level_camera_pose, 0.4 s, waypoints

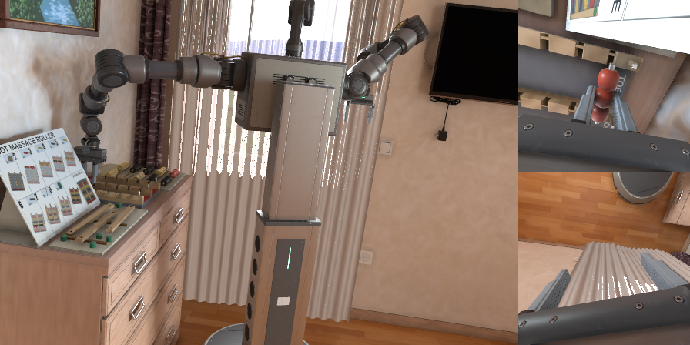R 485 254 2246, 0 100 0, -96 0 -26, 110. L -584 535 1783, 0 100 -1, -99 0 10, 26. Base. Camera 601, 3 24 97, 99 -11 0
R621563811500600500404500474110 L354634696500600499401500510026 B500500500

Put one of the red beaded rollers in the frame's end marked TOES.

R621563812 L354637695500600498401500511000
